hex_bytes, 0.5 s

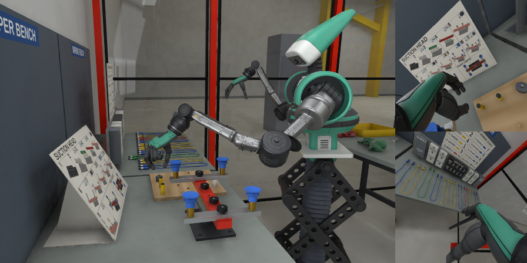R 240 159 1815, 0 100 1, -98 0 18, 96, tips 15 -12 123, 21 106 124, 4 106 125, -13 107 122, -28 104 102. L -141 343 1038, -1 100 0, 96 0 28, 28, tips 15 -25 124, 23 -68 125, 6 -68 125, -10 -40 66, -21 -39 60. Base. Camera 463, 0 20 98, 100 -1 0

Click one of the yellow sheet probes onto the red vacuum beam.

8008008008008008000008008008008008008008008008008008008008008008008438A6A167ED7FD6D9B5D800800800800800800800800800800800800800800800800800800
